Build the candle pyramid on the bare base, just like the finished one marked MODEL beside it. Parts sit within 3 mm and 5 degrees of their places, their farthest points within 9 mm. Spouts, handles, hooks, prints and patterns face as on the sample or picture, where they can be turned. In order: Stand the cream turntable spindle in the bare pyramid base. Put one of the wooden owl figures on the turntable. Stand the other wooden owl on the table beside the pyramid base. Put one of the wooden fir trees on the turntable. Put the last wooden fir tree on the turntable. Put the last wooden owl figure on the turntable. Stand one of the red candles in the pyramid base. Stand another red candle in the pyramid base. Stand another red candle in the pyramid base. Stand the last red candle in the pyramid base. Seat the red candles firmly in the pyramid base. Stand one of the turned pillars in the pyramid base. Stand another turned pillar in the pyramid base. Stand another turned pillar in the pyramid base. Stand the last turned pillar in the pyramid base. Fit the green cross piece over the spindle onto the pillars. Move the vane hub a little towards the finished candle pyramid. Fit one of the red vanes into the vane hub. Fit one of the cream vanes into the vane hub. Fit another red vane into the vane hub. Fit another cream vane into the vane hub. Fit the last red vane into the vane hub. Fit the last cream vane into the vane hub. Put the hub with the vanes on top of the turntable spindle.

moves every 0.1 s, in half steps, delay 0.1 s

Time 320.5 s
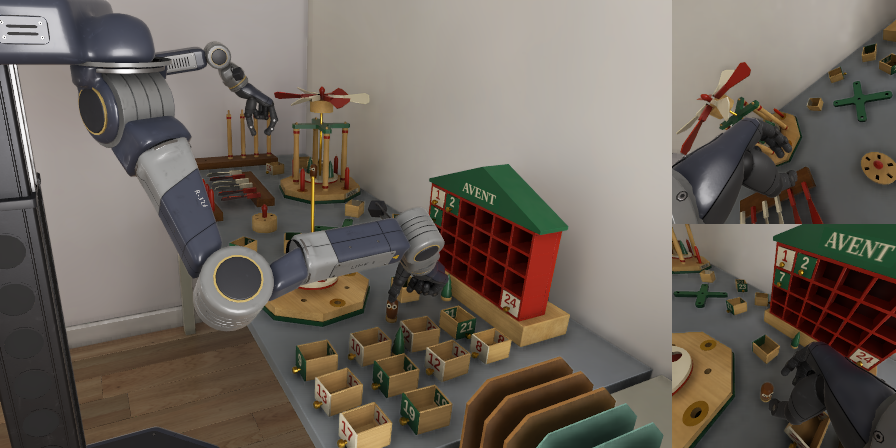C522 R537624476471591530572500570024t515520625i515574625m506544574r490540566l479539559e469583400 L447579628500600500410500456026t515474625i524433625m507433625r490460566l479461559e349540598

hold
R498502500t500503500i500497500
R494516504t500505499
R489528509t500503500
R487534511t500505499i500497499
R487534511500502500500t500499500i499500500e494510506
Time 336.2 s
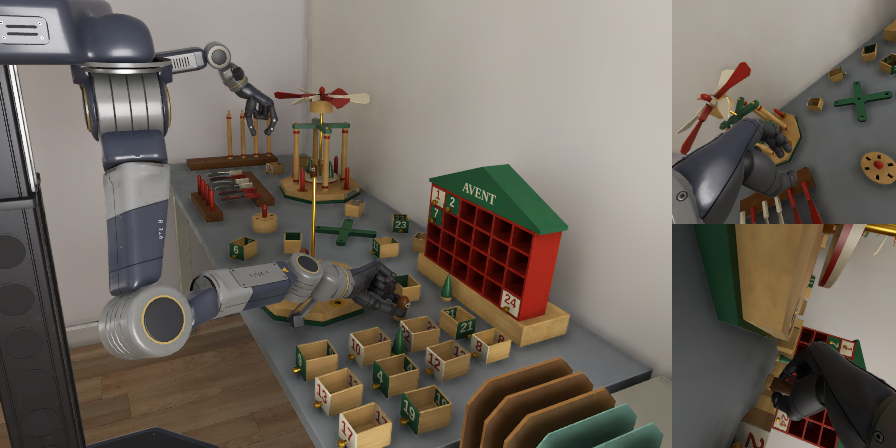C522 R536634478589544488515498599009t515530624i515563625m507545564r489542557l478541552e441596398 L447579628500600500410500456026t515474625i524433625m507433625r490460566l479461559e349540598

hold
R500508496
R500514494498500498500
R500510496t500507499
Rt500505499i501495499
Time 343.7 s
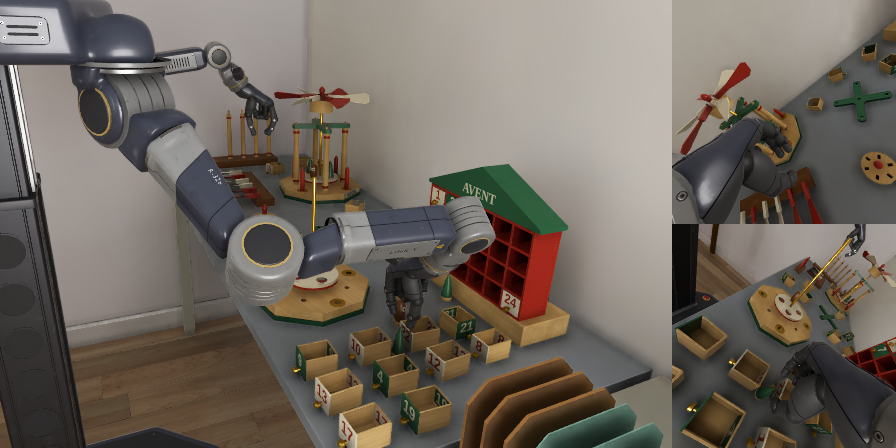C522 R533621451500600500453500588021t515522624i516572626m507543574r490540566l478539559e480573399 L447579628500600500410500456026t515474625i524433625m507433625r490460566l479461559e349540598

R498536500t500506499i500493498m500500498r500501498l501500498
R498544500t500502500i500497500m499500500r501500500l501500500
R498540500t500505499i500495499m500500498r500500499l501500499
R498536500t500498501i499502501m500500502r500500501l500500501
R498530498500500500500t500502500i499498500r500500501l500500501
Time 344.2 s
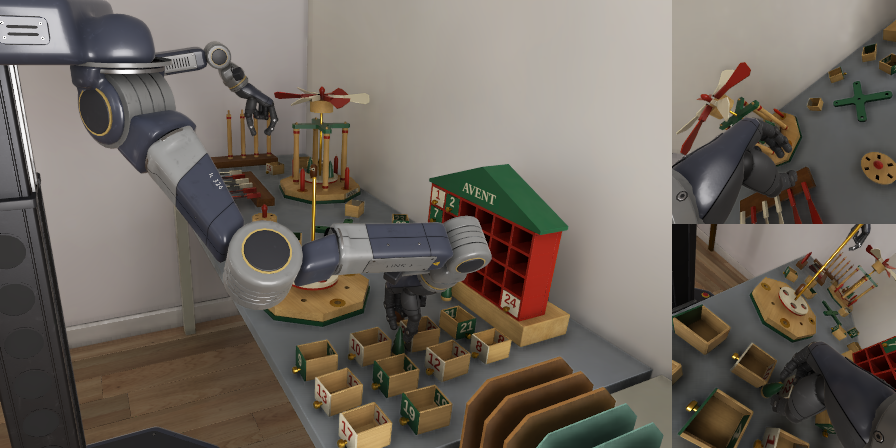C522 R533630451500600500454500589014t515526624i516567625m506543573r490540565l479539559e479576401 L447579628500600500410500456026t515474625i524433625m507433625r490460566l479461559e349540598

R498518498t500503501i500498501m500500502
Rt500505500i500495500
R498500500t500505500i501495500
Rt500505500i501494500
Rt500501500i500498500
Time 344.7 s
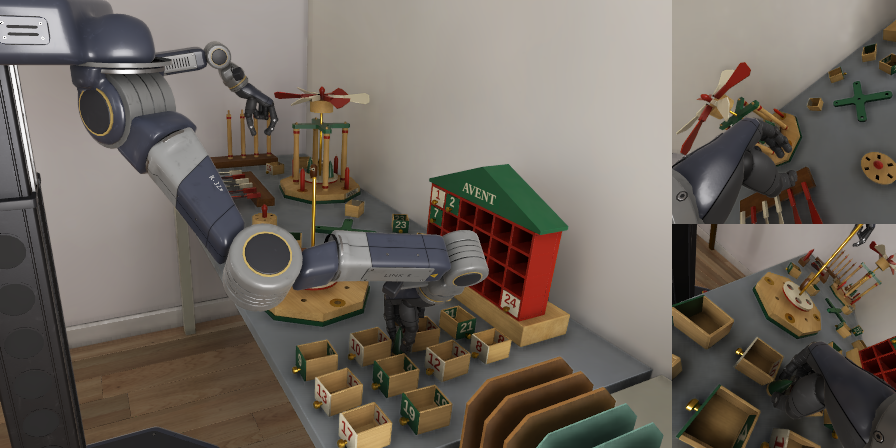C522 R533634451500600500454500589008t515530625i515563626m507543574r490540566l479539559e478577402 L447579628500600500410500456026t515474625i524433625m507433625r490460566l479461559e349540598

Rt500505498i500495498m500500498r500500499l500500499
R500500498t500506498m500500497r500500497l500500497
Rt501508498i501493498m500500497l501500497
Rm500500497r500500497
Rm500500497r500500497l501501498
Rm500500497
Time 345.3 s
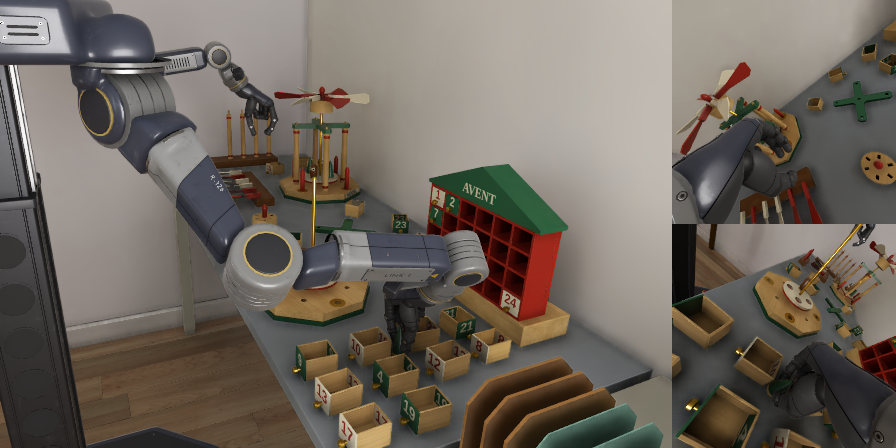C522 R533634451500600500454500589007t515531624i515562625m507544571r490540563l479539557e478577403 L447579628500600500410500456026t515474625i524433625m507433625r490460566l479461559e349540598

hold
Rm500500497r500501498l500501498
hold
hold
R498484498e504490494
R498470498e505486490
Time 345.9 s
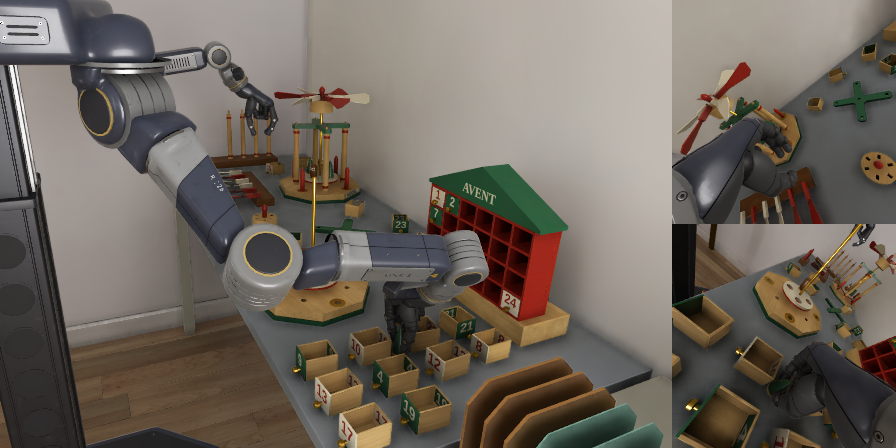C522 R533634451500600500454500589007t515531624i515562625m507544567r490541559l479541553e478577403 L447579628500600500410500456026t515474625i524433625m507433625r490460566l479461559e349540598

R498468498e505490492
R498474500e504492496
R498484500
hold
hold
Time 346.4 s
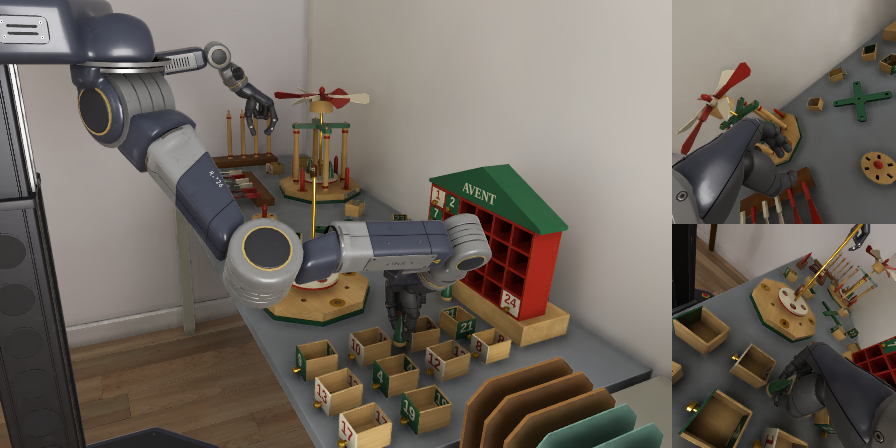C522 R533628451500600500454500589007t515531624i515562625m507544566r490541559l479541553e479574400 L447579628500600500410500456026t515474625i524433625m507433625r490460566l479461559e349540598

hold
R498472502
R493444510
R482430531500502500500
R468434552500504502500
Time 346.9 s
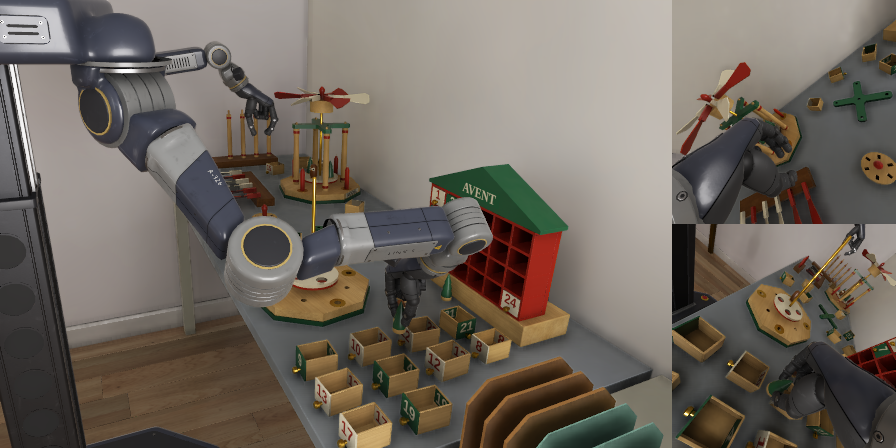C522 R532620453500600500454500589007t515531624i515562625m507544566r490541559l479541553e479573399 L447579628500600500410500456026t515474625i524433625m507433625r490460566l479461559e349540598

R456456573500504502500e502504506
R449480586502504502500e499514514
R445494592502506502500e498520522
R445498592e502520526
R445498592502506500500e506518531
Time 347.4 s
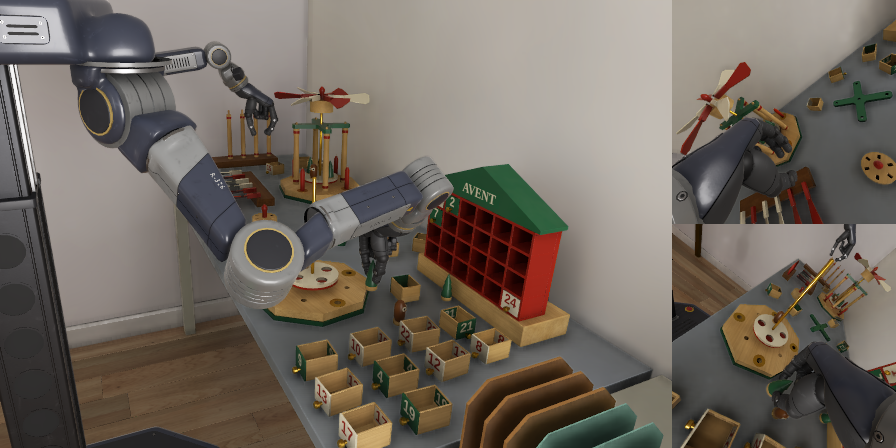C522 R519612475498600500458499591007t515531624i515562625m507544566r490541559l479541553e479576402 L447579628500600500410500456026t515474625i524433625m507433625r490460566l479461559e349540598

R445500592502506502500e507516535
R447500590502506502500e511512539
R447500590500506500500e511510543
R447508586500506500500e509510545
R454518577502504500500e505512540
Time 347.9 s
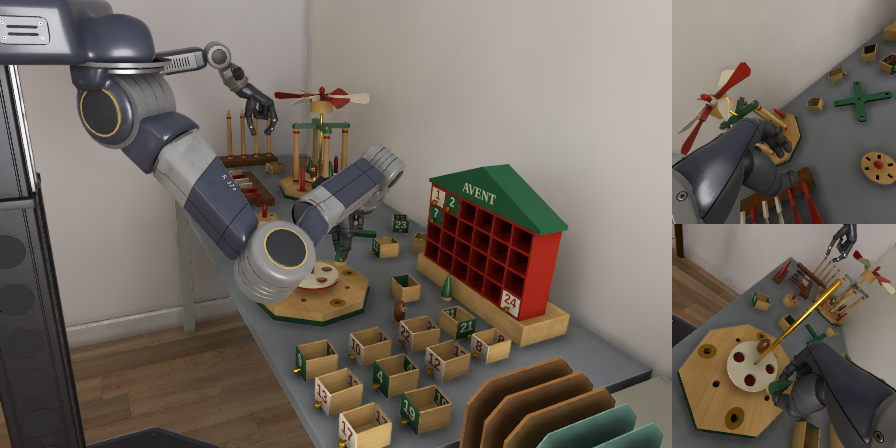C522 R505612501497600500463499593007t515531624i515562625m507544566r490541559l479541553e481579412 L447579628500600500410500456026t515474625i524433625m507433625r490460566l479461559e349540598

R470530548
R487536517
R496526502
hold
hold
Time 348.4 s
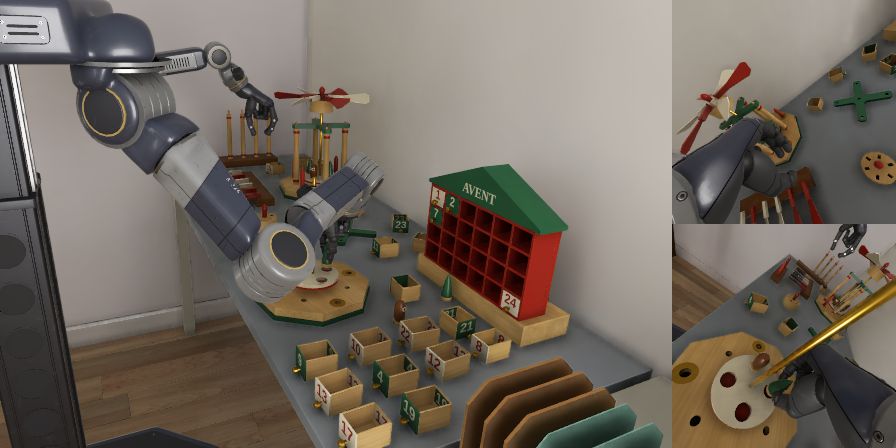C522 R499620510497600501464498593007t515531624i515562625m507544566r490541559l479541553e481583418 L447579628500600500410500456026t515474625i524433625m507433625r490460566l479461559e349540598

hold
hold
hold
R500498496
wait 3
R498504498
R496510498500500498500
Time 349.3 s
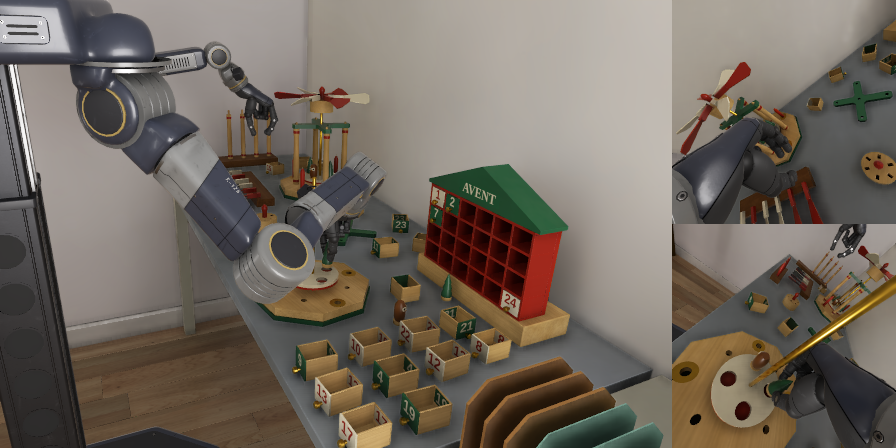C522 R500619510497600501464498593007t515531624i515562625m507544566r490541559l479541553e481583418 L447579628500600500410500456026t515474625i524433625m507433625r490460566l479461559e349540598

R498514498
R498512498
hold
hold
R500500498
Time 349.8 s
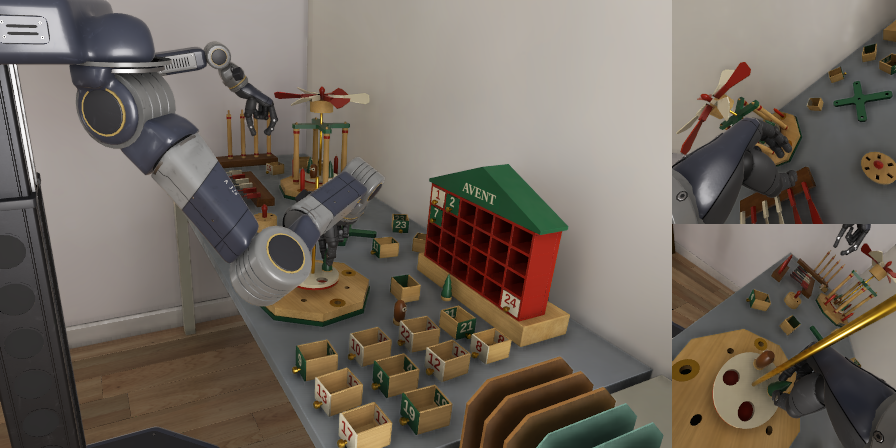C522 R499622510498600501464499593005t515532624i515561625m507544566r490541559l479541553e479584418 L447579628500600500410500456026t515474625i524433625m507433625r490460566l479461559e349540598

hold
hold
R498494498
R498488498
R500490498
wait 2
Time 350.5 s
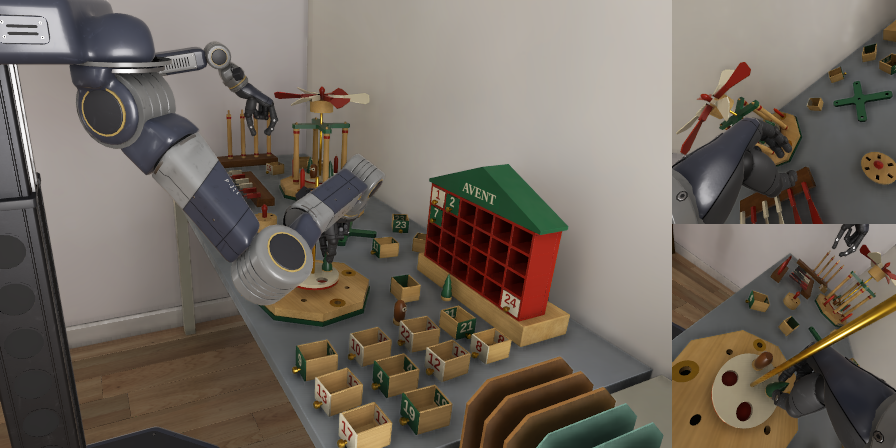C522 R499620510498600501464499593004t516533624i516560625m507544566r490541559l479541553e480583418 L447579628500600500410500456026t515474625i524433625m507433625r490460566l479461559e349540598

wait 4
R498502498
hold
hold
R498492498502502498500
R500486498
R500488498502502498500
hold
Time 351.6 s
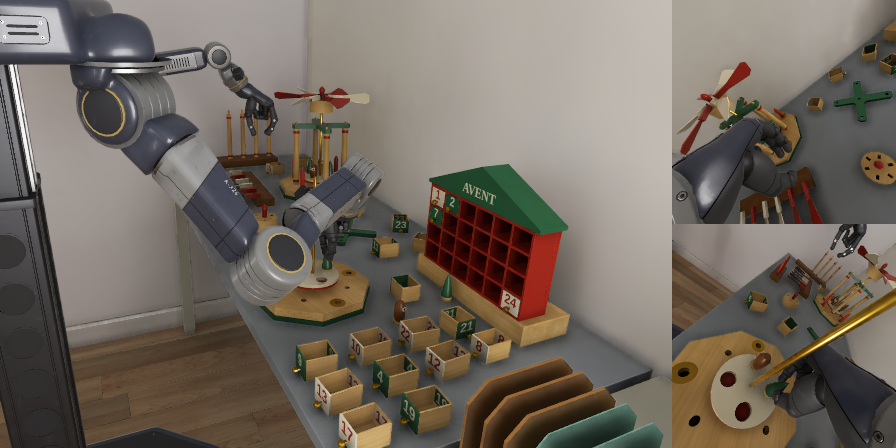C522 R499619510499600502465498594004t515533624i516560625m507544566r490541559l479541553e480584418 L447579629500600500410500456026t515474625i524433625m507433625r490460566l479461559e349540598

hold
hold
R498500496502500500500
R498500496502498500500
R498504498
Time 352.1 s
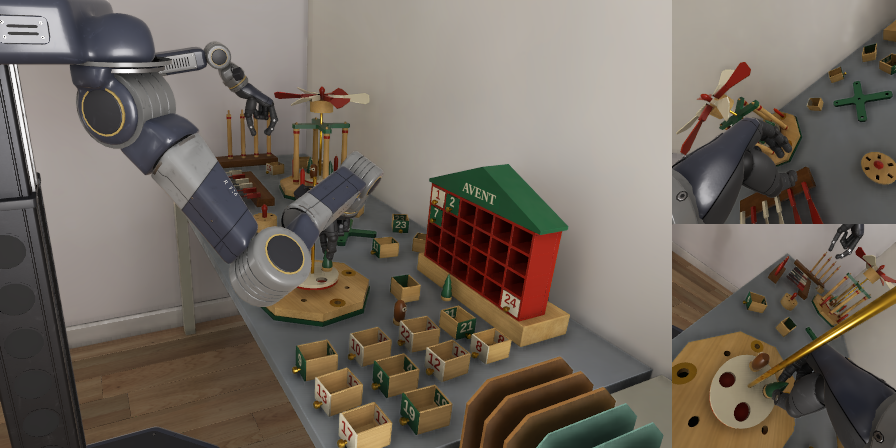C522 R499619510499600503466497594004t515533624i516560625m507544566r490541559l479541553e479584417 L447579629500600500410500456026t515474625i524433625m507433625r490460566l479461559e349540598

R500508498
hold
R498502498
hold
hold
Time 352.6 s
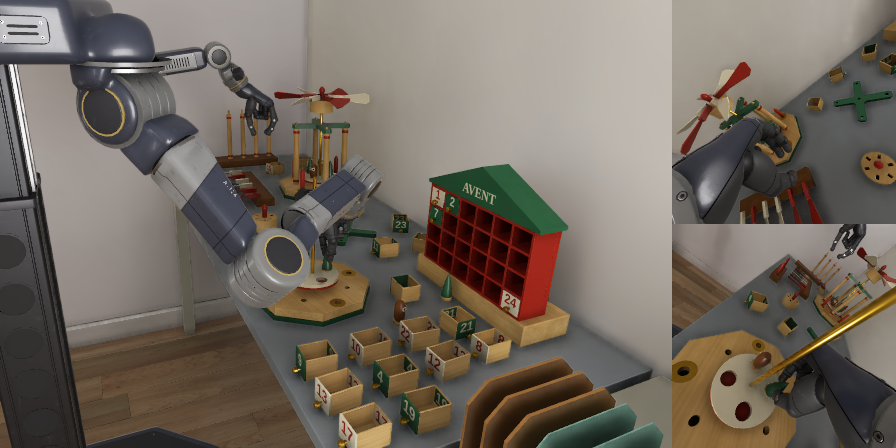C522 R499620510499600503465497594004t515533624i516560625m507544566r490541559l479541553e479584417 L447579629500600500410500456026t515474625i524433625m507433625r490460566l479461559e349540598

hold
R500500498
R500502498
R500502498
Rt500504499i500496499
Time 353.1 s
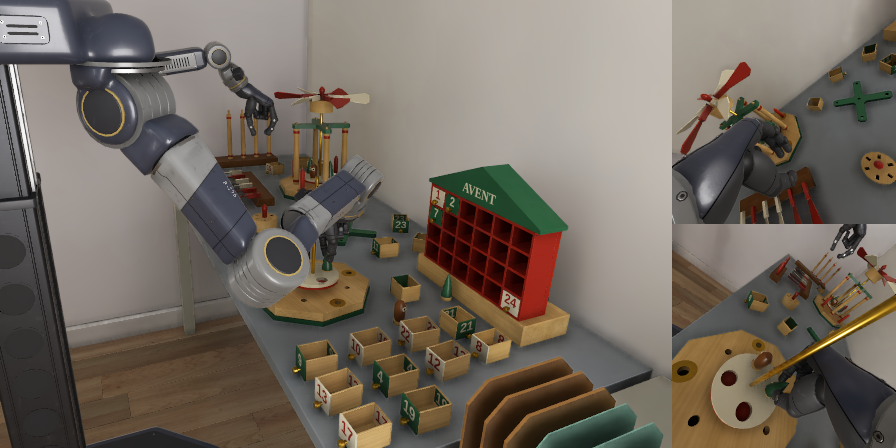C522 R499620510499600503465497594004t515533624i516560625m507544566r490541559l479541553e479584417 L447579629500600500410500456026t515474625i524433625m507433625r490460566l479461559e349540598

Rt500501500i500499500
Rt500499500i500501500
Rt500498500i500502500
Rt500496500i500503500
Ri500503500
Rt500497500i500503500m500500501r500500501l500500501
Rt500498500m500500504r500500502l500499502
Rm500500505
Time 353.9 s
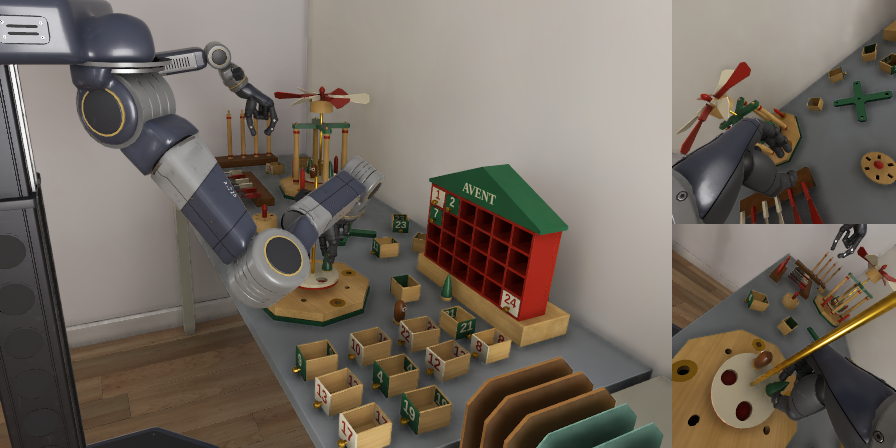C522 R500621510499600503465497594010t515529624i516565625m507544566r491541560l479541554e479584417 L447579629500600500410500456026t515474625i524433625m507433625r490460566l479461559e349540598

Rt500499500i499501500m499500505r500500502
R498496498t500496500i499504500m499499503r500500502l500500502
R498482498t500494500i500506500m500500502
R500466496m500500502r499500502l500500502e516484497
R500454496r499500502l500500502e520478498
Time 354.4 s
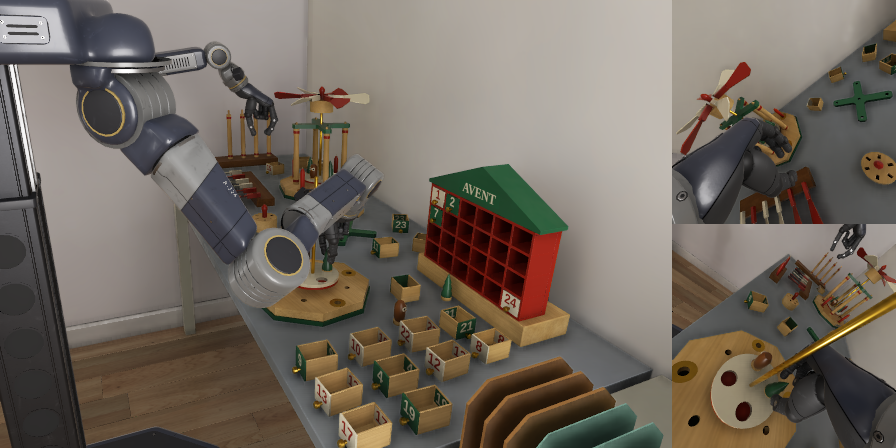C522 R499619510499600503465497594016t515525624i515569625m506543573r491541563l479540557e479584417 L447579628500600500410500456026t515474625i524433625m507433625r490460566l479461559e349540598

R498450496e518478499
R498456498r500500502
R500470496l500500501
R498484498
R498494498l501499501
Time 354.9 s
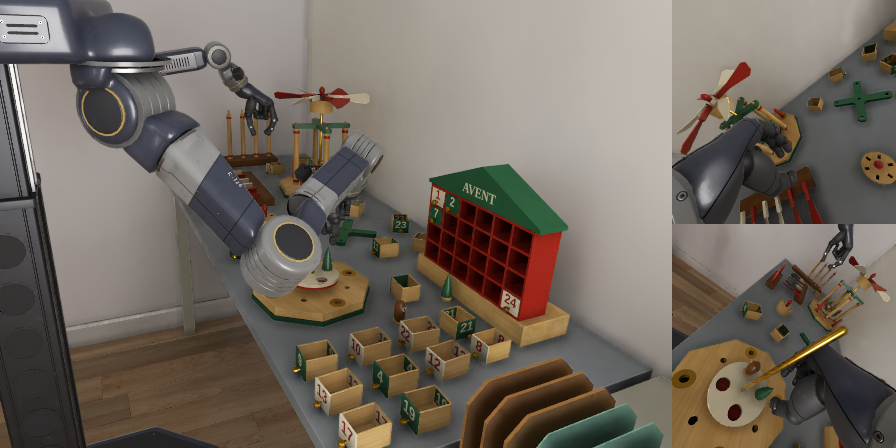C522 R500608509500600503465497594021t515522624i516572625m506543574r490541566l478540559e483579417 L447579629500600500410500456026t515474625i524433625m507433625r490460566l479461559e349540598

hold
hold
R525500494503502492500t500499500i499501500
R551500490505502482500
R575500486508502473500
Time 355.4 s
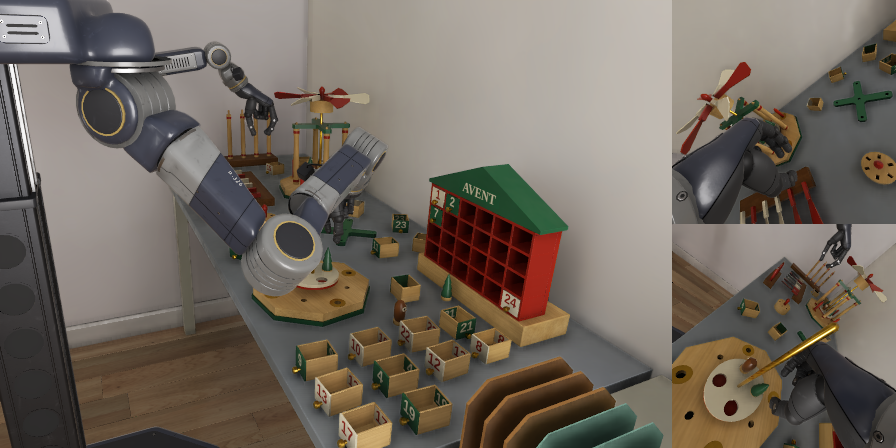C522 R503607509503600504466497594021t515522624i515572625m506543574r490541566l479539560e483579417 L447579629500600500410500456026t515474625i524433625m507433625r490460566l479461559e349540598

R590500481511502467500
R596500479513502465500e499494484
R598500481511502465500
R598500481511502465500
R596504483511502465500
